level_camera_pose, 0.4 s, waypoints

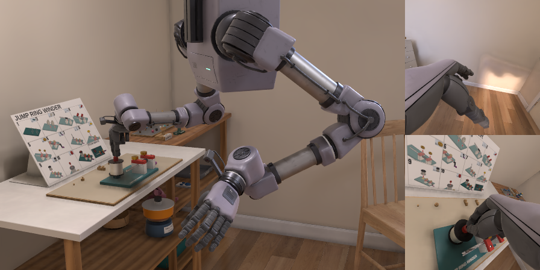R -330 498 1769, -3 100 1, -39 -2 92, 0, tips 15 44 124, 21 54 125, 5 49 125, -11 41 63, -27 38 56. L -42 454 989, -71 69 -17, -7 17 98, 96, tips 15 12 123, 26 -105 124, 5 -106 125, -16 -106 122, -40 -102 103. Base. Camera 619, 0 24 97, 100 2 0
R417624692497600501461498592000t500500500i500500500m500500500r500500500l500500500 L489614497429569483493517598096t500500500i500500500m500500500r500500500l500500500 B500500500

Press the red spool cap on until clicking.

R427613687484598508462487592058t500466501i503530500m500535500r500499503l500499503
